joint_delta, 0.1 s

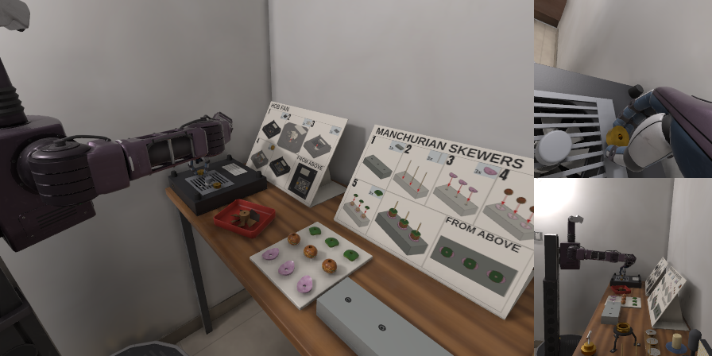R joints 86 7 -95 50 128 -78 -85, 527 62 70, 0 0 -100, -53 85 0, 19, tips 13 24 104, 20 56 105, 5 56 105, -9 36 47, -18 35 43. Torso joints 642. Base. Camera -71 -706 491, 71 55 -44, 59 -81 -5

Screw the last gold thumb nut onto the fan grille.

R518560467622494635658485t502516495i499491498m500494498r500499500l501499501 B500500500
